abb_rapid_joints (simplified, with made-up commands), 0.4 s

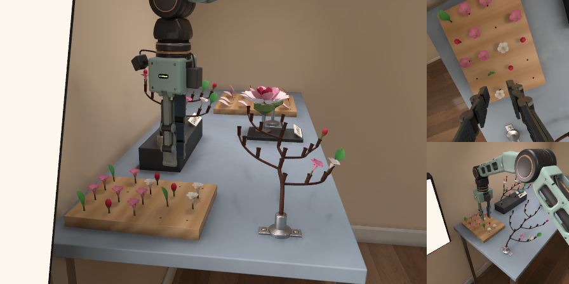R joints 17 51 9 61 -6 68 -2, 656 -132 138, 1 2 -100, -13 -99 -2, 35. Torso joints 403. Base. Camera 472 582 401, 14 -94 -31, -99 -15 1
MoveAbsJ [17.4,51.2,9.4,61.1,-6.3,67.9,-1.6], v10, fine, tool0;
g_MoveTo 35.1;
Set_torso [402.8];
Set_base [0.0,0.0,0.0];

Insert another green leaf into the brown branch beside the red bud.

MoveAbsJ [14.7,57.4,9.1,57.8,-9.1,65.0,-4.8], v150, fine, tool0;
Set_base [-0.1,-0.1,0.0];
